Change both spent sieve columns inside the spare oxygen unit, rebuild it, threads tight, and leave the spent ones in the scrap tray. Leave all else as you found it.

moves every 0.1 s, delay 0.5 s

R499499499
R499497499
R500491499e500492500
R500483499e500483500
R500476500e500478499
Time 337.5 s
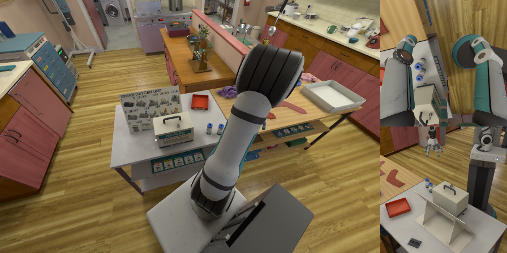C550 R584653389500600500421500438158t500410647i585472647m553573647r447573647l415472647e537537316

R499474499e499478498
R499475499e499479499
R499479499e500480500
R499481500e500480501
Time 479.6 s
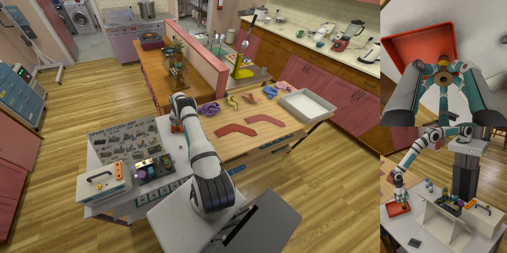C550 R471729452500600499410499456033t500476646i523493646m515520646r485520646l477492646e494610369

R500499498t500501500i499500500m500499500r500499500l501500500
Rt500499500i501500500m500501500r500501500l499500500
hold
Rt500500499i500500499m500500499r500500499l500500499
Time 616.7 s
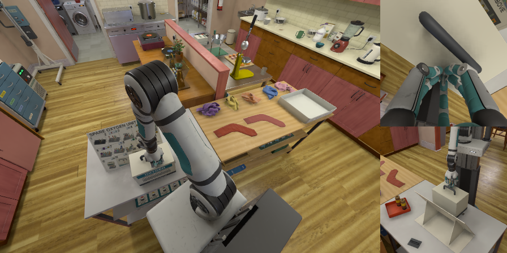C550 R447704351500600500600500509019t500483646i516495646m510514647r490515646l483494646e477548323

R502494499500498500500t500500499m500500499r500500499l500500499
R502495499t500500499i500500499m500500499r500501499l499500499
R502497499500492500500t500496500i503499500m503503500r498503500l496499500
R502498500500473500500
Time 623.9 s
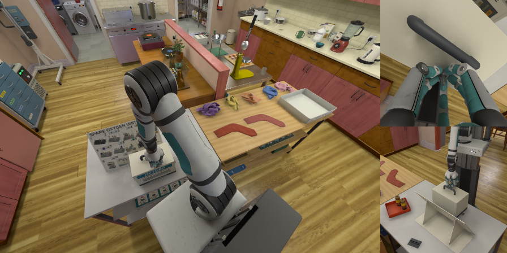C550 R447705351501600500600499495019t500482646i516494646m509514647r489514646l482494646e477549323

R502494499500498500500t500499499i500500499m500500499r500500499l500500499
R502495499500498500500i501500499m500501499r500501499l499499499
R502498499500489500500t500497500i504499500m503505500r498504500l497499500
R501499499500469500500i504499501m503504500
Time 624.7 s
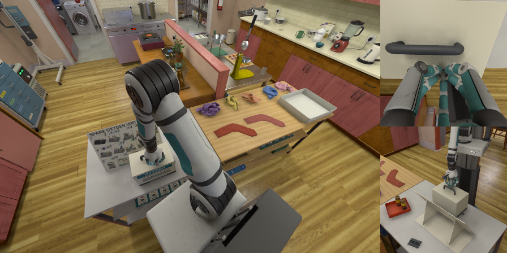C550 R447703351500600500588500452023t500480646i518494645m511515647r489515646l480494646e478547322

R501500500500448500500
R501499500499448500500
R501499500499448500500
R502499500500448501500
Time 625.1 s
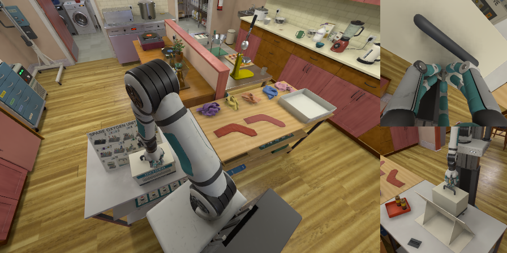C550 R448703350501600500598499519030t500477647i521493646m513519647r487518646l478493646e478547322

R502499499500448501500
R502499499500448500500
R501499500500448500500
R501499500500448500500
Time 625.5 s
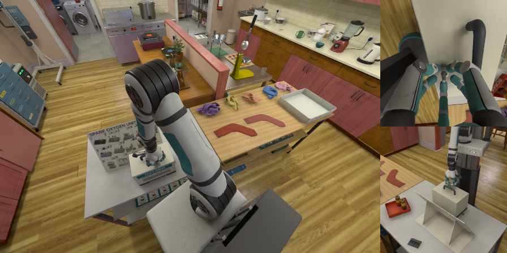C550 R447703351501600500556500583030t500477646i522493646m514519647r487519647l478493646e478547322

R501499500500448500500
R501499500500448500500
R501500500500448500500
R502500500500448500500
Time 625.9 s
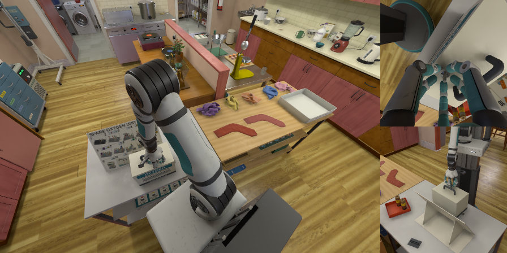C550 R448703350500600500480500598030t500477646i522493646m514519647r487519647l478493646e478547322

R502499500500448500500
R502499500500448500500
R501499500500448500500
R501499500500448500500
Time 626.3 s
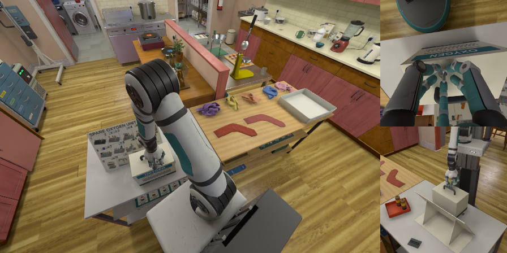C550 R447703350500600500416500555030t500477646i522493646m514519647r487519647l478493646e478547322

R502500499500448500500
R502500499500448500500
R501500500500448500500
R501500500500448500500
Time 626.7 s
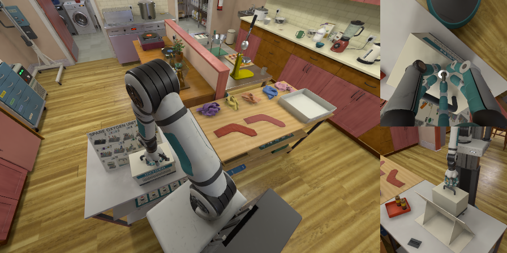C550 R448703350500600500402500479030t500477646i522493646m514519647r487519647l478493646e478547322

R502500500500448500500
R502500500500448500500
R501500500500448500500
R501501500500451500500t500501500i499500500m499498500r501499500l501500500
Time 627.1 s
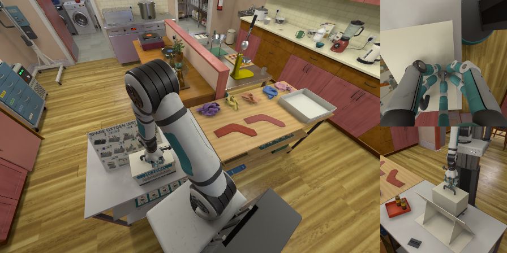C550 R448703350500600500446500416030t500477646i522493646m514519647r487519647l478493646e478547322

R501502500500469501500t500505500i496501500m497496500r503496500l504501500
R501503501500489501500m497496500
R502502501500498500500t500505500i496501500m497496500r503496500l504501500
Rt500499500i496502500m500499500r500499500l502501500
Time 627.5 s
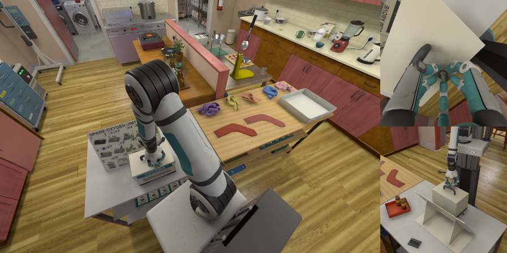C550 R448703350501600500522500402030t500477646i522493646m514519647r487519647l478493646e478548322

Rt500499500i496502500l499500500
Rt500502499i499500499m498497498r502498498l502500499
R501501500500504500500t500509497i491503495m493490495r507491495l510503495
R501500500500523500500t500514493i483506489m488484489r512484489l518506490
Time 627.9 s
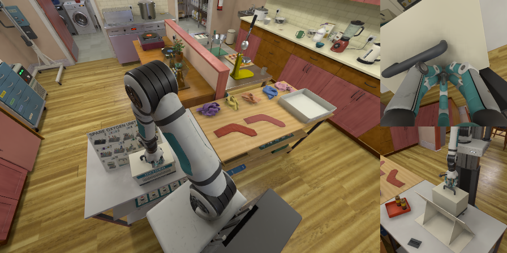C550 R447705351500600500556500417023t500481647i519494646m511516647r488516647l481494646e477548323

R501500500500542500500t500516491i479507486m486480486r514480486l522507487
R501500500500551500500t500516491
R501499500501553500500m485482485l521505487
R501499500501553500500i481508487
R501500500500552501500i481508488m484483486
